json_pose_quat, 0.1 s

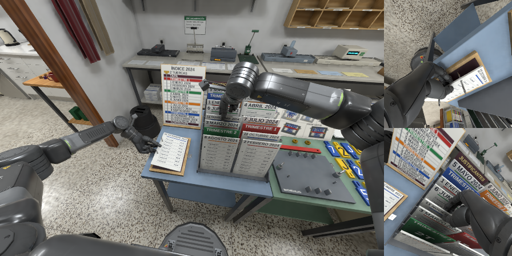R 508 -59 244, -8 0 -100, 100 -1 -8, 0, tips 15 38 125, 24 54 125, 6 54 125, -10 40 66, -21 39 59. L 460 246 39, -2 -97 -22, 4 -22 97, 0, tips 15 -40 124, 24 -53 125, 6 -54 125, -11 -43 56, -22 -42 51. Base. Head 8 45. Camera 74 13 600, 70 10 -71, 14 -99 0
{"right": {"position": [0.508, -0.059, 0.244], "rotation": [0.026, -0.710, -0.703, 0.030], "gripper": 0.000, "thumb": [0.015, 0.038, 0.125], "index": [0.024, 0.054, 0.125], "middle": [0.006, 0.054, 0.125], "ring": [-0.010, 0.040, 0.066], "little": [-0.021, 0.039, 0.059]}, "left": {"position": [0.460, 0.246, 0.039], "rotation": [0.623, 0.782, 0.012, -0.020], "gripper": 0.000, "thumb": [0.015, -0.040, 0.124], "index": [0.024, -0.053, 0.125], "middle": [0.006, -0.054, 0.125], "ring": [-0.011, -0.043, 0.056], "little": [-0.022, -0.042, 0.051]}, "base": [0.000, 0.000, 0.000], "head": [0.141, 0.786]}

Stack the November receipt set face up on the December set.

{"right": {"position": [0.508, -0.059, 0.246], "rotation": [0.049, -0.709, -0.702, 0.050], "thumb": [0.018, 0.060, 0.115], "index": [0.022, 0.045, 0.122], "middle": [0.005, 0.044, 0.120], "ring": [-0.010, 0.040, 0.063], "little": [-0.021, 0.039, 0.057]}, "left": {"position": [0.461, 0.246, 0.036], "rotation": [0.556, 0.831, 0.016, -0.022], "gripper": 0.001, "thumb": [0.019, -0.058, 0.117], "index": [0.021, -0.044, 0.122], "middle": [0.005, -0.048, 0.122], "ring": [-0.011, -0.043, 0.055], "little": [-0.022, -0.042, 0.050]}}
